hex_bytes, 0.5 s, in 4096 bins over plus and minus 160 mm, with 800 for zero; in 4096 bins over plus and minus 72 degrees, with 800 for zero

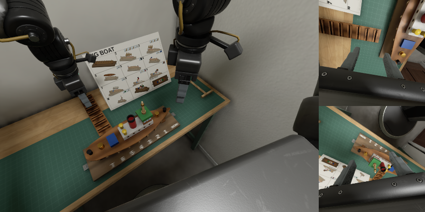R 62 265 274, -3 100 1, -17 0 -98, 80. L -283 382 334, 0 100 0, 57 0 -82, 57. Base. Camera 600, 0 79 61, 100 0 0

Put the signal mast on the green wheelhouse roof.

80B8007E78008008004688008008008008008007A7800800800
